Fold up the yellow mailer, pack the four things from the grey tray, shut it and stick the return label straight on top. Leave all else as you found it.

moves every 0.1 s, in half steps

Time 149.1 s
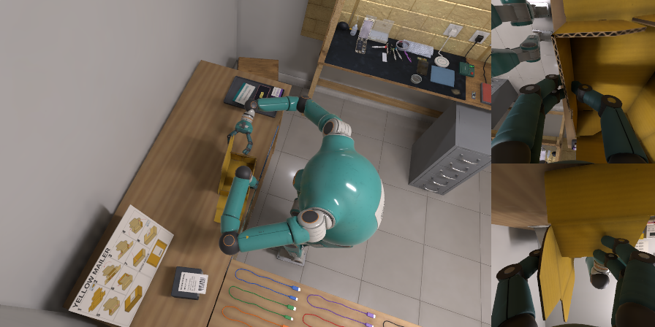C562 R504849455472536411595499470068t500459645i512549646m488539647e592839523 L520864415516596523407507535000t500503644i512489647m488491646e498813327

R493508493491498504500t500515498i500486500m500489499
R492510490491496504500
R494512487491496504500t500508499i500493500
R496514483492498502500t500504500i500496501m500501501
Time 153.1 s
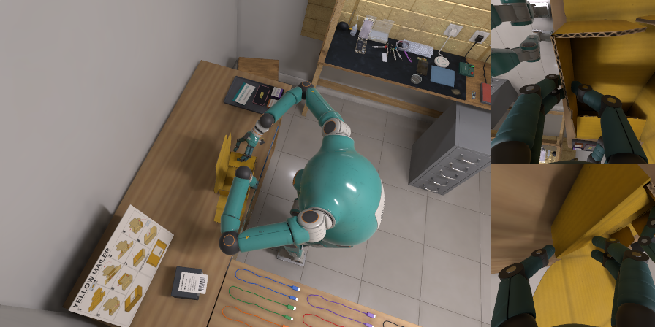C562 R505859453444573460537479410055t500463645i512536646m488535646e590820530 L520864415516596523407507535000t500503644i512489647m488491646e498813328

R507502493521510482500t500505500i500495500
R506502494522510483500i500497500
R508504495521512485500t500511498i500491499m500491499
R508506495518516486500t500518495i500485497m500486497
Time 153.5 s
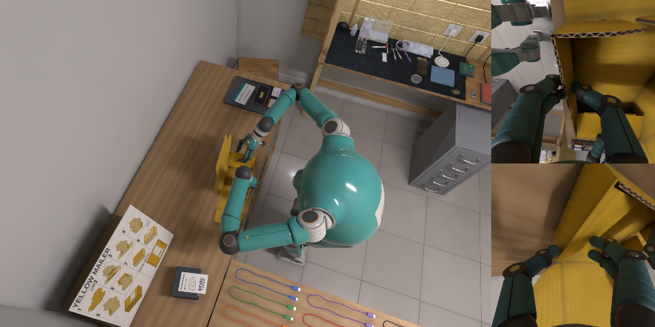C562 R508859452452585479526490404040t500472644i512531646m488528646e580818526 L520864415516596523407507535000t500503644i512489647m488491646e498813328

R508514498516524489500t500498500i500498500m500501500
R507520500511532493500t500493502i500501501
R506526501510536495500t500490503i500503502
R504530500509536496500t500496501i500502501m500503501
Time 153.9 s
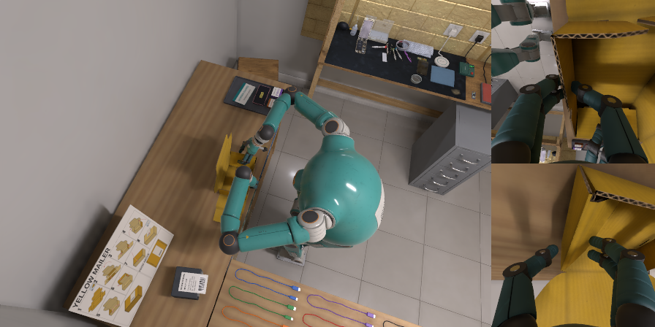C562 R509863452453588498502499400047t500468646i512532647m488530646e572820520 L520864415516596523407507535000t500503644i512489647m488491646e498813328

R504532500511534497500
R506534501511532497500
R504532500510530499500t500501500
R504530500508526498500i500498500
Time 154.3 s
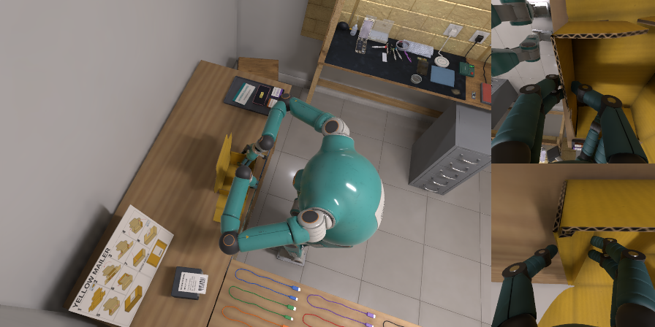C562 R511869452455588515479506402047t500468646i512533647m488531647e565825514 L520864415516596523407507535000t500503644i512489647m488491646e498813328

R502520501506516499500i500497500
hold
Ri500497500
Ri500496500
Rt500505500i500499500m500496500
Rm500495500
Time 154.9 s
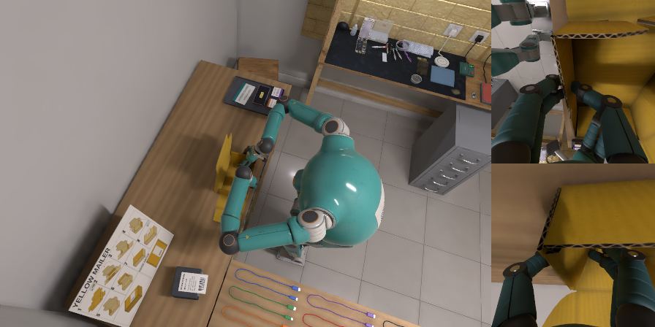C562 R511870452456588518475507404045t500469646i512533647m488530647e563827511 L520864415516596524407507535000t500503644i512489647m488491646e498813328

Rt500506500m500495500
Rt500506500m500499500
Rt500506500
Rt500506500
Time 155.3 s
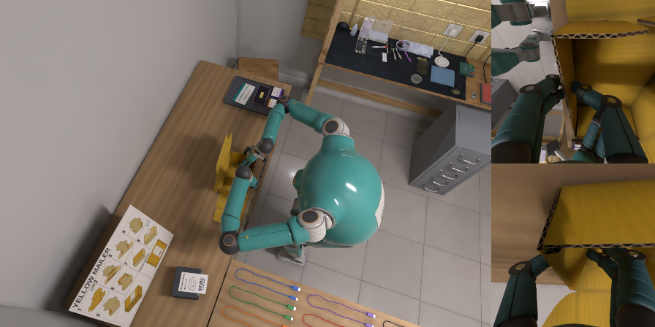C562 R511870452456588518475507404037t500477646i512533647m488528647e563827511 L520864415516596524407507535000t500503644i512489647m488491646e498813328

Rt500506500
Rt500506500
Rt500506500
Rt500506500
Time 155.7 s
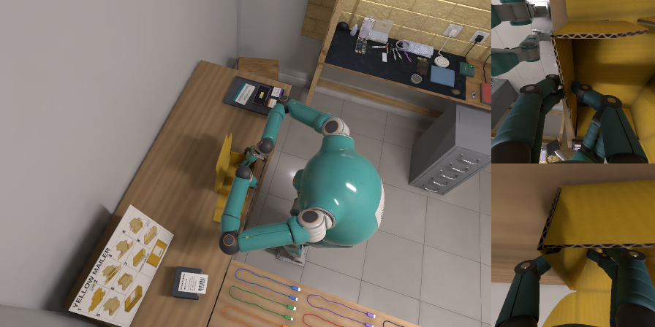C562 R511870452456588518475507404030t500483646i512533647m488528647e563827511 L520864415516596524407507535000t500503644i512489647m488491646e498813328

Rt500506498i500495499m500495499
Rt500517492i500485497m500485496
Rt500526484i500475493m500475492
Rt500528482i500476493m500475491
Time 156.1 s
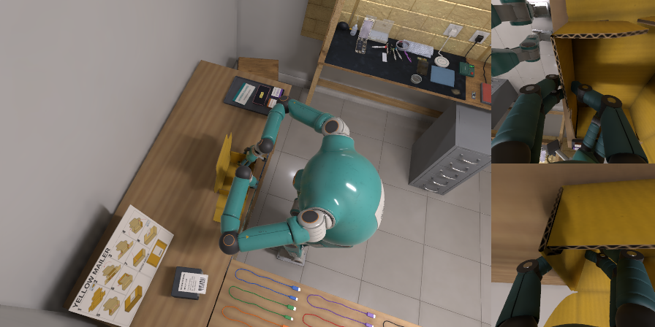C562 R511870453456588519475508404022t500487645i512529646m488525646e563827511 L520864415516596523407507535000t500503644i512489647m488491646e498813328

Rt500529482i500478493m500476491
Ri500482495m500479493
Rt500526486i500487496m500485495
Rt500525486i500490497
